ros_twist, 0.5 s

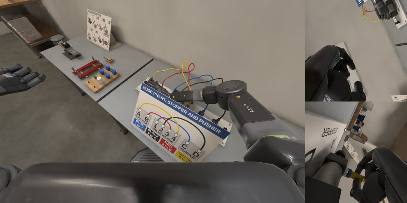R 615 3 84, 97 -5 -22, 6 100 5, 1, tips 15 36 105, 18 59 109, 7 45 63, -10 43 56, -22 42 51. L 374 450 367, 96 -2 -28, 0 100 -6, 16, tips 17 -26 106, 17 -69 108, 6 -44 74, -10 -40 66, -21 -39 60. Base. Head 0 56. Camera 68 3 639, 55 0 -84, 0 -100 0

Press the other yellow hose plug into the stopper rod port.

right_twist: {linear: {x: 0.000, y: 0.000, z: -0.003}, angular: {x: 0.00, y: 0.00, z: 0.00}}
right_gripper: {position: 0.002}
right_thumb: {thumb_x: -0.011, thumb_y: -0.048, thumb_z: 0.032}
right_index: {index_x: -0.013, index_y: 0.051, index_z: 0.040}
right_middle: {middle_x: 0.000, middle_y: 0.000, middle_z: 0.000}
right_ring: {ring_x: 0.000, ring_y: 0.000, ring_z: 0.000}
right_little: {little_x: 0.000, little_y: 0.000, little_z: 0.000}
left_twist: {linear: {x: -0.001, y: 0.000, z: 0.000}, angular: {x: 0.00, y: 0.00, z: 0.00}}
left_gripper: {position: 0.016}
left_thumb: {thumb_x: 0.000, thumb_y: 0.000, thumb_z: 0.000}
left_index: {index_x: 0.000, index_y: 0.000, index_z: 0.000}
left_middle: {middle_x: 0.000, middle_y: 0.000, middle_z: 0.000}
left_ring: {ring_x: 0.000, ring_y: 0.000, ring_z: 0.000}
left_little: {little_x: 0.000, little_y: 0.000, little_z: 0.000}
cmd_vel: {linear: {x: 0.000, y: 0.000}, angular: {z: 0.000}}
head: {pan: 0.00, tilt: 0.00}
